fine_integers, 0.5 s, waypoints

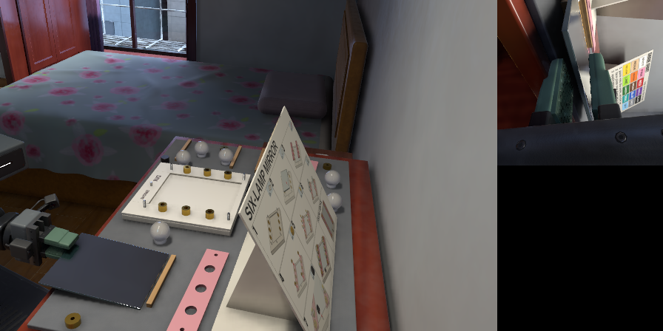R 555 -13 31, 95 29 -10, 10 2 99, 19. Base. Camera 1157 -473 599, -38 80 -47, 89 46 6
55468,-1294,3068,11243,15121,13706,1906,0,0,0

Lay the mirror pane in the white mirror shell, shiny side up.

55474,-1344,3058,11248,15127,13695,39,1,0,0
